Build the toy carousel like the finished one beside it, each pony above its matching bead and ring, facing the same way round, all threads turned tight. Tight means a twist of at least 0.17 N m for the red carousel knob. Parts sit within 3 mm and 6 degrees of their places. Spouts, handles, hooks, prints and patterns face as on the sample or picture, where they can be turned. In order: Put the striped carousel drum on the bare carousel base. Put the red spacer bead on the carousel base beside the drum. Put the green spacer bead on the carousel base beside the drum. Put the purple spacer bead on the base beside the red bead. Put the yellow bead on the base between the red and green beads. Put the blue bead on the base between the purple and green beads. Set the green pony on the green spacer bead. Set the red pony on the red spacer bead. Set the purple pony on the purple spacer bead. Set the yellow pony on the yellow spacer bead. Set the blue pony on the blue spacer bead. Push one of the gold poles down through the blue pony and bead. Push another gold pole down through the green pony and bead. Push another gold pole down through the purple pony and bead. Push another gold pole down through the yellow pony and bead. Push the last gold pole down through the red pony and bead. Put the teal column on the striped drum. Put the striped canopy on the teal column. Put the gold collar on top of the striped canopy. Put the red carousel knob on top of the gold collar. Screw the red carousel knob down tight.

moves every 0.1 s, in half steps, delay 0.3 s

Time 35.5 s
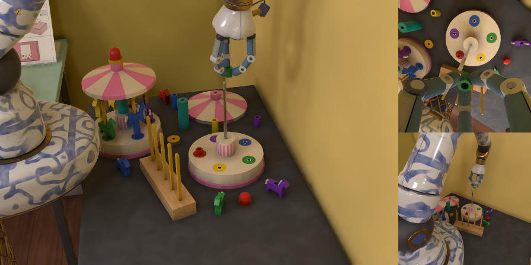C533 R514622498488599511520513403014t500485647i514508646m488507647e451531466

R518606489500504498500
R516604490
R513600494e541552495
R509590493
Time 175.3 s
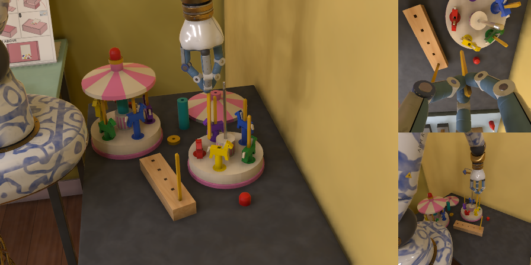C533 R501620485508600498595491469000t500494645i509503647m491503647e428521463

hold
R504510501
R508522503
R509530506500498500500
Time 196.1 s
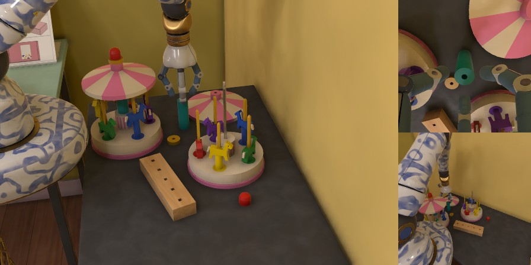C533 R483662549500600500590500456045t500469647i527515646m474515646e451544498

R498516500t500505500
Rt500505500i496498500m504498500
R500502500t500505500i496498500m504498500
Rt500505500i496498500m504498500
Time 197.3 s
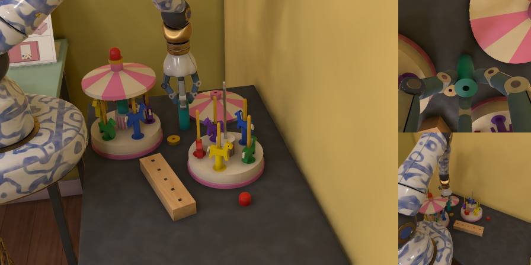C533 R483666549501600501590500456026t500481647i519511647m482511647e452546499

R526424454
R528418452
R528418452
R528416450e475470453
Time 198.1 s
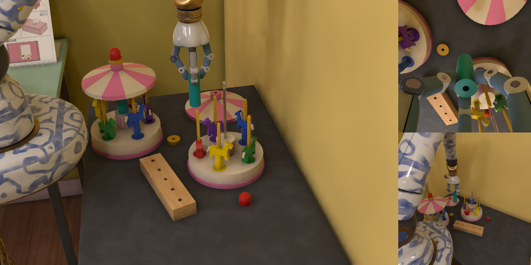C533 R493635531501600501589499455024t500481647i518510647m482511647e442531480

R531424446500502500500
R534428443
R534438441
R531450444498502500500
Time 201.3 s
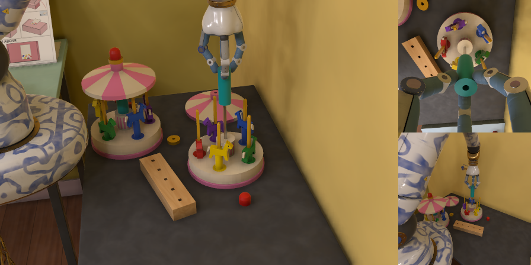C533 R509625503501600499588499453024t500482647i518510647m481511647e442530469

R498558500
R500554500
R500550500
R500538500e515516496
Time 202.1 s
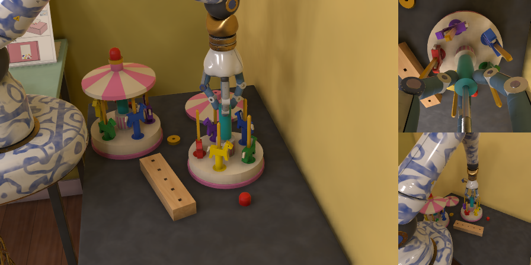C533 R509646503501600499588499453024t500482647i518510647m481511647e450537470

Rt500499500i501500500m499500500
Rt500498500i501500500m499501500
Rt500498500i502501500m498501500
Rt500497500i502501500m498501500
Rt500494500i505503500m495503500
Rt500491500i506504500m494503500
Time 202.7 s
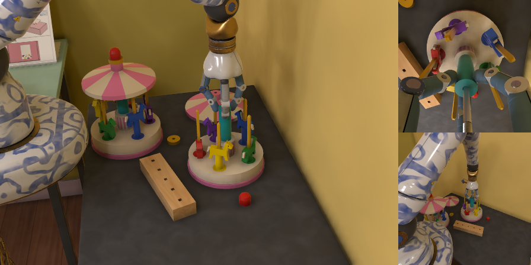C533 R509647503501600499588499453027t500480647i519511647m480512647e451538470

Ri505503500m496502500
hold
hold
hold
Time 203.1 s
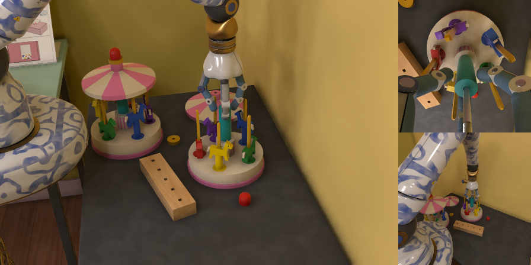C533 R509647503501600500588499453041t500472647i525514647m475514647e451538470

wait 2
R500484500t500498500i502501500m498501500
R500466500
R500448500
R500434500m499500499
R500428502
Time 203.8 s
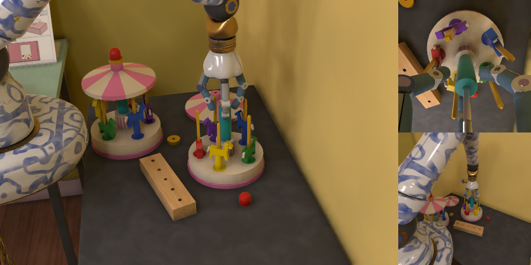C533 R509646503501600500588499453044t500470647i526515647m474515647e450537470

R499424506
R499430520
R498444534
R499476555
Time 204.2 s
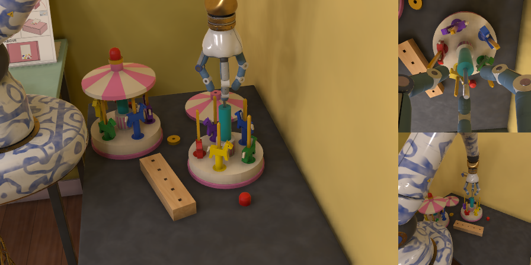C533 R509630503501600500588499453047t500468647i527516647m473515646e443531470

R499504571500498500500e520516528
R497532581e531528533
R497552583e534534540
R497564583
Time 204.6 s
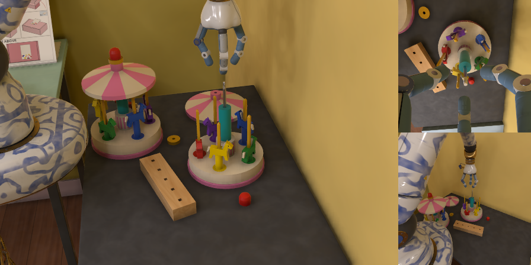C533 R508620511501600500588499453047t500468647i527516647m473515646e442530473

R497568581
R497568581502498500500
R497568579
R495568578
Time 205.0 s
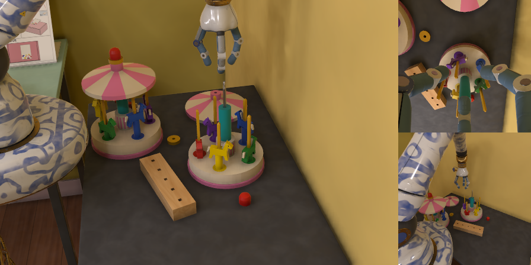C533 R508633531501600499588499453047t500468647i527516647m473515646e451540485

R495568580
R497568581500498498500
R497568579
R496564574502498498500
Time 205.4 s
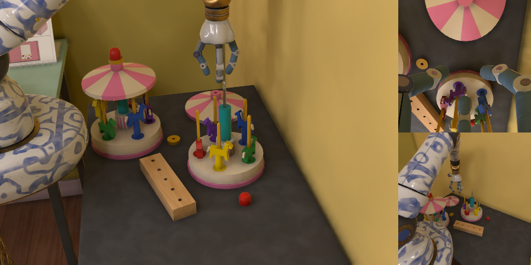C533 R507648549500600500589500454047t500468647i527516647m473515646e457552498

R497558566
R500546553
R500532538
R501516520
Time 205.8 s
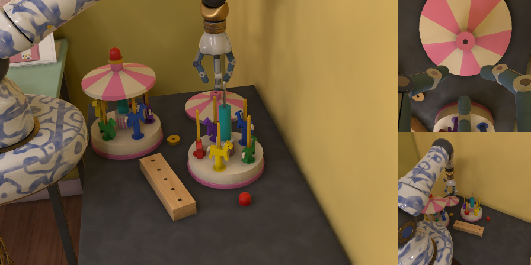C533 R506662566500600500589500455047t500468647i527516647m473515646e459568511

hold
hold
hold
hold
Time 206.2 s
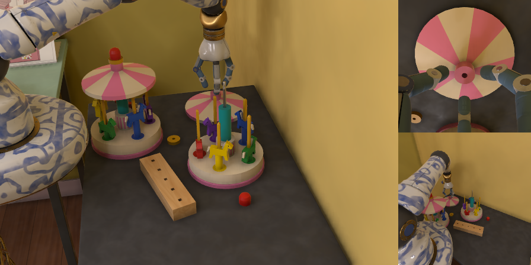C533 R506669574501600500589500455047t500468647i527516647m473515646e458574516

hold
R500502500
R500506500
R500508500
R498512500e507510495
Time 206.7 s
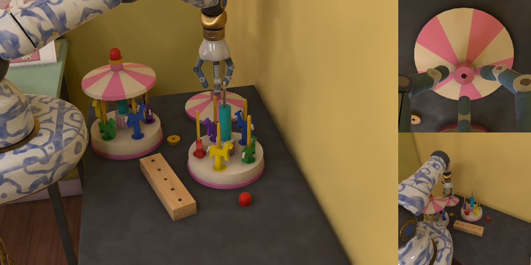C533 R506668573501600501589500455047t500468647i527516647m473515646e458574516

R498518500e509516497
R500520498e506516503
R500518500e502510502
R500514500
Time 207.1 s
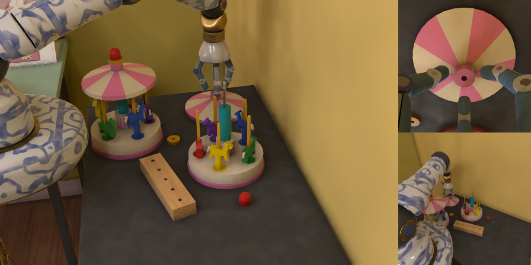C533 R506671573501600500589500455047t500468647i527516647m473515646e459576515

hold
hold
R498500500t500504499i497498499m502499500
Rt500506499i495497499m504498500
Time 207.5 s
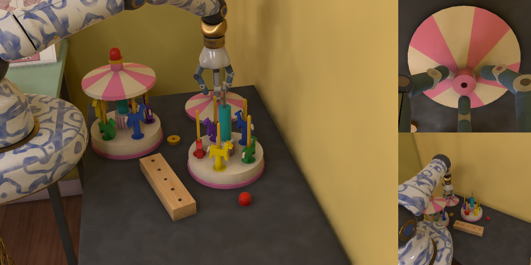C533 R506675573501600501589500455047t500468647i527516647m473515646e459578516

Ri495497500
Rt500505500i496498500m504498500
Rt500504500i496498500m504498500
Rt500504500i496498500m504498500
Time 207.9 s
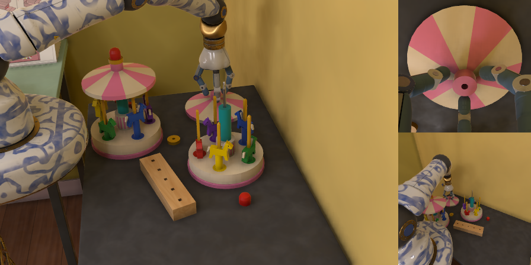C533 R506675573501600501589500455040t500473646i525514646m475514646e459578516

Rt500504500i496498500m504498500
Rt500504500i496498500m504498500
Rt500502500i496497500m504498500
Rt500501500i499499500m501500500
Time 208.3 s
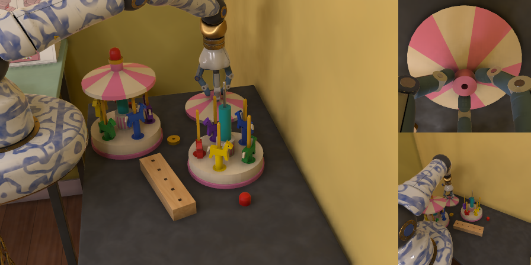C533 R506675573501600501589500455032t500477646i521512646m479512646e459578516

Rt500505498i493496497m506497497
Rt500510496i487493493m512493494
Rt500514493i483490490m516491491
Rt500513494m515491492
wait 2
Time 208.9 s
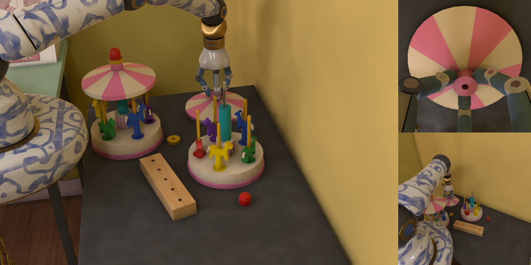C533 R506675573501600501589500455025t500480646i518510646m482510646e459578516

R500498500i485490492m515493493
hold
R500496500
hold
hold
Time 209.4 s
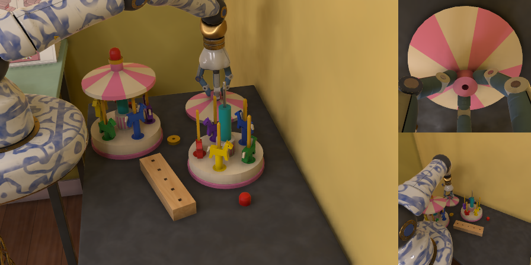C533 R506675573501600501589500455024t500480646i517510646m482510646e459578516

hold
R500484490
R501466480500498502500
R501446468
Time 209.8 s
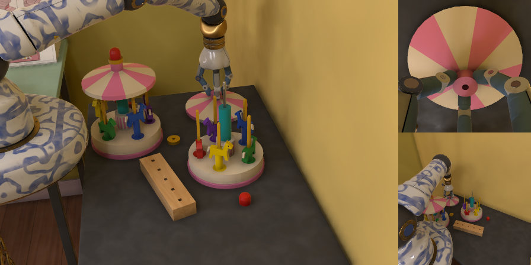C533 R506675573501600501589500455024t500480646i518510646m482510646e459578516

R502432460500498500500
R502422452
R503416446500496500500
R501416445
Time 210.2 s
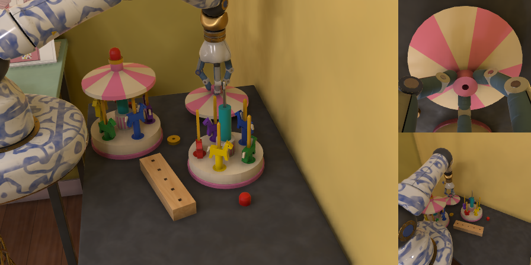C533 R506664567501600501590500457024t500481646i518510646m482509646e459567510

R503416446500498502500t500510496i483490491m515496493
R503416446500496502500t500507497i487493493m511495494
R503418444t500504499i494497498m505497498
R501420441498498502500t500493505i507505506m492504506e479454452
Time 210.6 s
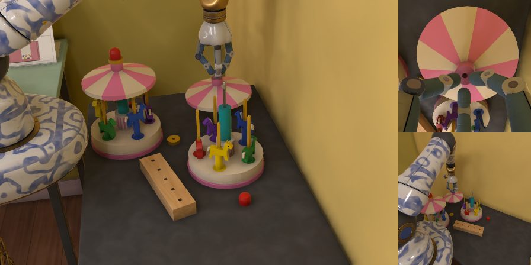C533 R507645555501600501591500459001t500490642i507503641m493504641e456551499

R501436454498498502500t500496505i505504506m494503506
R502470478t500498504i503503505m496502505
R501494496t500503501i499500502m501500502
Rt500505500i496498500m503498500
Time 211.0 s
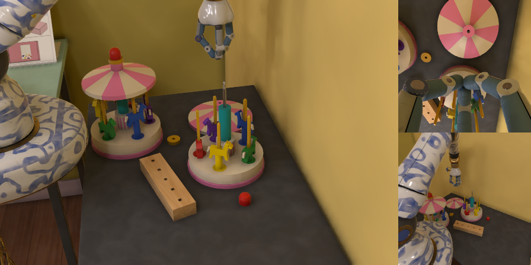C533 R507629543501600501592500461008t500487645i510505645m489506645e451541489

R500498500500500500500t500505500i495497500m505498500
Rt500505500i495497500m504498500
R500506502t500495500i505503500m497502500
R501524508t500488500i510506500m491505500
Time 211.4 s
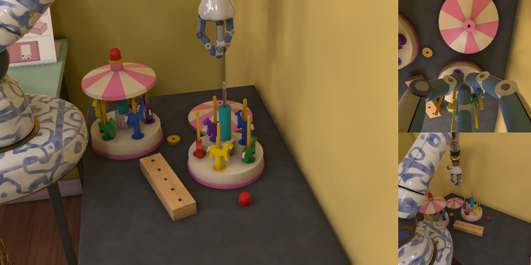C533 R507628543500600501592500461003t500491647i508505647m490505646e451541489

R501544516500498500500t500483500i515508500m486508500
R502564527t500481500i517509500m484509500
R503582533500498500500m488507500
R502592537500496498500
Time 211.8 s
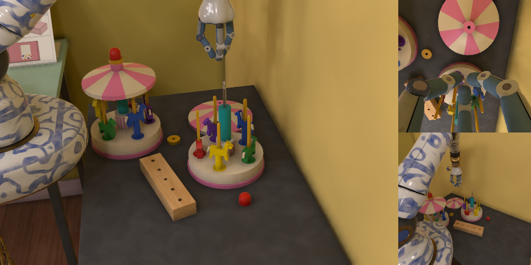C533 R507633545500600501592500461019t500482647i515509647m485509647e453543491

R502596537500496498500i503502500
R503592533
R503582529500496498500
R502564523e515548519
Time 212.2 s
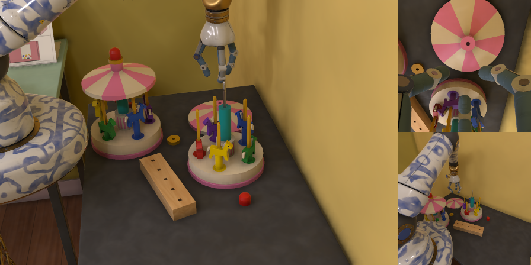C533 R508653552500600500593500463046t500469647i527515647m473515647e458555499

R499544516
R501520506
hold
hold
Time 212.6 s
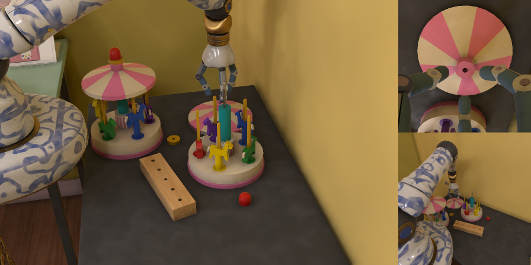C533 R508668558501600500594499465046t500468647i527515647m473516647e462566504

R500506498502500500500
R500514500
R500522500
R500528500
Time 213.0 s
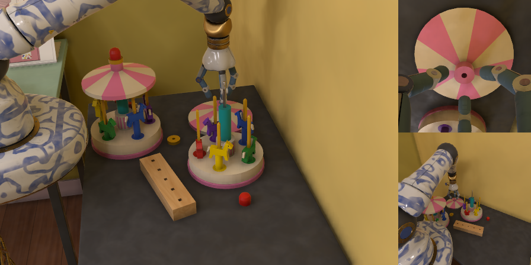C533 R509669558501600501594499465046t500468647i527515647m473516647e462566504

R500524500
R500516500
R500508500
hold
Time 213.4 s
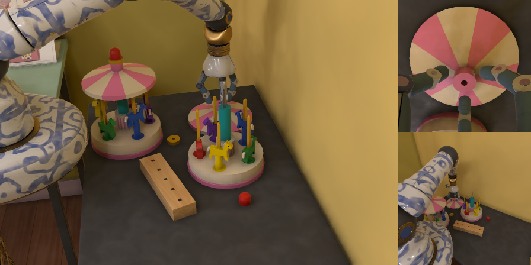C533 R509674558501600501594500465046t500468647i527515647m473516647e463570505

hold
Rt500503500i497498500m502499500
Rt500506500i495497500m504498500
hold
Rt500505500i495497500m504497500
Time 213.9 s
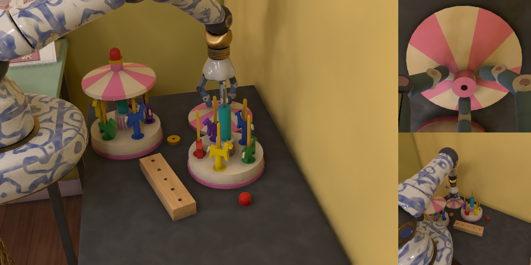C533 R509675558501600501594500465046t500468647i527515647m473516647e463570505

Rt500505500i495497500m504497500
Rt500505500i495497500m504497500
Rt500505500i495497500m504498500
Rt500506500i495497500m505498500
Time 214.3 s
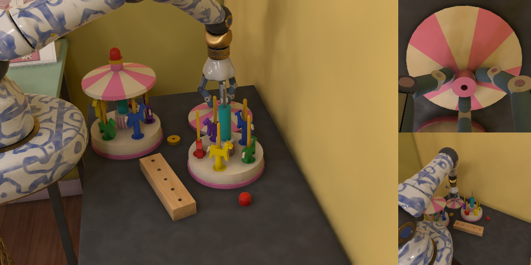C533 R509675558501600501594500465034t500475647i521512647m477513647e463570505

Rt500500499i499500500m502499500
Rt500506497i492495496m507496497
Rt500512494i484491491m514492492
Rt500517492i479488487m519489489
Rt500516493
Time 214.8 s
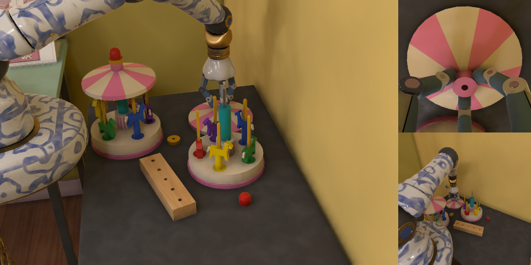C533 R509675558501600501594500465027t500478647i518511648m480511647e463570505

hold
Rm518491490
hold
hold
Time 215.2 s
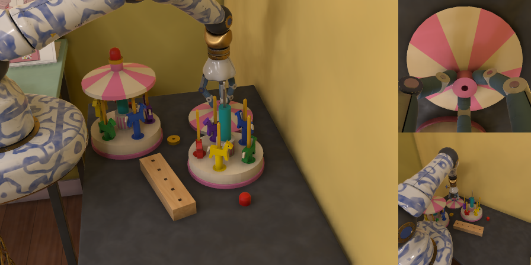C533 R509676558501600501594500465024t500480646i517510647m482510646e463570505

R500492500
R500484500i481487488
R498476500
R500472500
R500468500
R500468500
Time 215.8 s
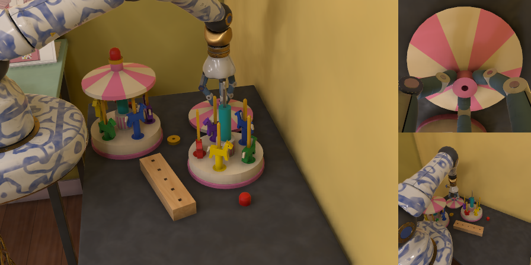C533 R509672558501600501594500465024t500480646i517510647m482510646e462568505

R498474498
R498484498
R500490500
hold
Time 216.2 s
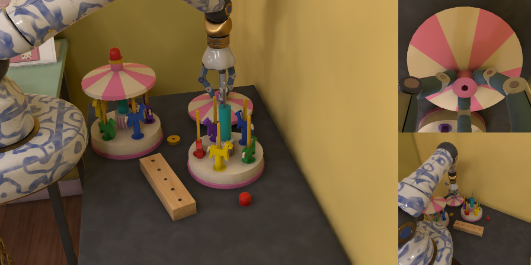C533 R508666558501600501594500465024t500480646i517510647m482510646e461565504

hold
hold
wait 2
R500500500
hold
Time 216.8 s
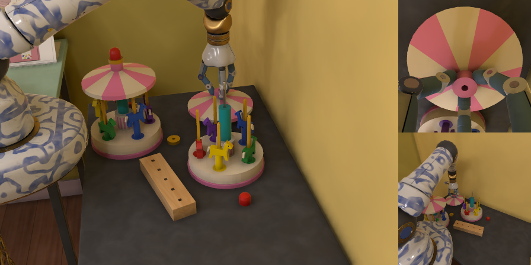C533 R509665558501600501594500465024t500480646i517510647m482510646e461564503

R500500498
Rm518492491
hold
R498496500
R499482496
R500466490
R501446482
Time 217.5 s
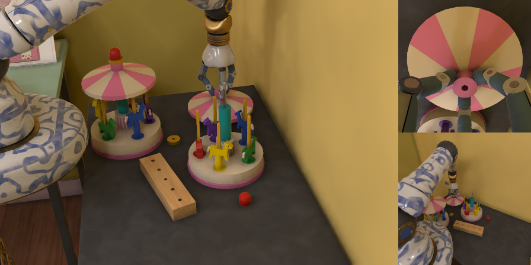C533 R509665558501600501594500465024t500480646i517510647m482510646e461564503

R500428474500498502500
R501418470
R499416469e482452463
R500414465500498500500e482454461
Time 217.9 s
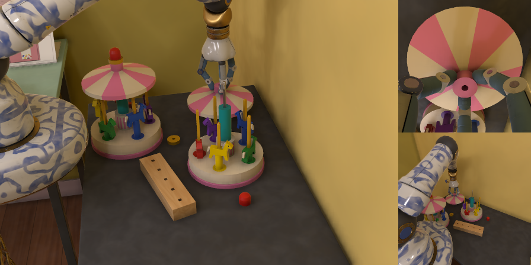C533 R508656555501600501594500465024t500480646i517510647m482510646e459556499

R500416462
R501418456
R500424451500498502500
R501426445
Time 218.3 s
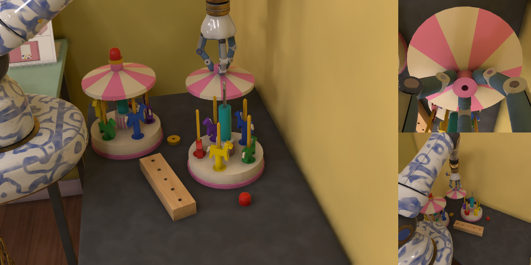C533 R508640548501600501594500467024t500480646i517510647m482510646e456548493

R502430439500498500500
R502440436
R501450431500498502500
R500466423502496502500
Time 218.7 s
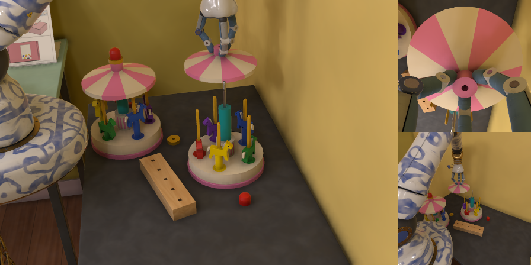C533 R508623537501600502595500468024t500480646i517510647m482510646e450538485

R501480417
R501494417500498502500e483486457
R502502423500496502500e486490459
R502502438e489492470
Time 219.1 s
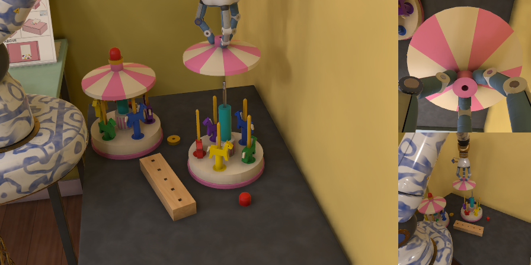C533 R509612519500600503595500470024t500480646i517510647m482510646e442530473

R499500455
R500502478
R501500494
hold
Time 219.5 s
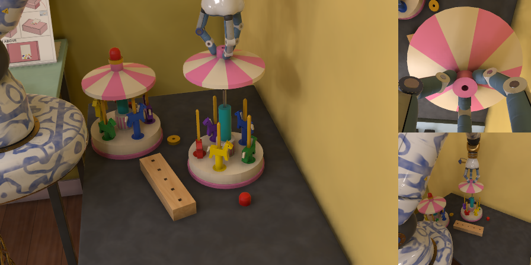C533 R509612504500600503596501472024t500480646i517510647m482510646e439528466

hold
R500508500500498500500
R500516500500496500500
R500522500500496500500
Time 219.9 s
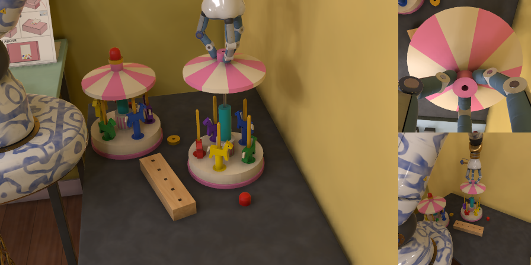C533 R509612502500600503596501472024t500480646i517510647m482510646e439528466

R500526502500496498500
R498526502500496498500
R500522500
R500518500
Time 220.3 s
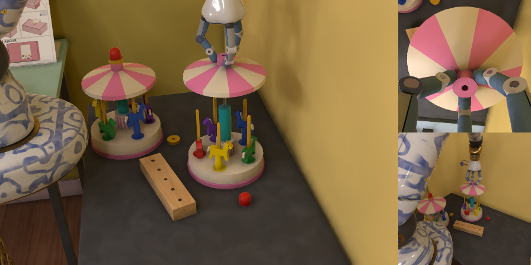C533 R509616503500600503597501474024t500480646i517510647m482510646e440529466

R500512500
R500506500
hold
hold
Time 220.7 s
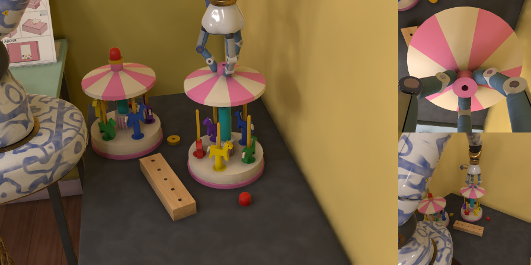C533 R509621503500600503597500476024t500480646i517510647m482510646e442530466

hold
R498506500
R498518500
R500530500
